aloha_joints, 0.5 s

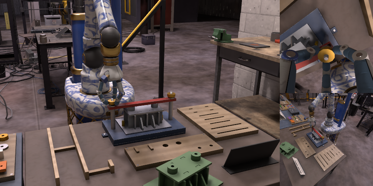R joints -8 5 -9 127 1 48 149, 392 -3 972, 0 0 -100, -87 -48 0, 31, tips 0 -24 146, 20 12 147, -20 11 146. Torso joints 520. Base. Camera 1465 -283 1388, -89 33 -33, 35 94 0
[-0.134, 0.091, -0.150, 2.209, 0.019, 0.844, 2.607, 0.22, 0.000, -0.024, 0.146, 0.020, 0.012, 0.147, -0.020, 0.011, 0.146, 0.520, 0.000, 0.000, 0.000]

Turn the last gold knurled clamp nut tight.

[-0.153, 0.089, -0.169, 2.208, 0.020, 0.845, 2.915, 0.27, 0.000, -0.028, 0.146, 0.024, 0.014, 0.147, -0.024, 0.014, 0.147, 0.520, 0.000, 0.000, 0.000]
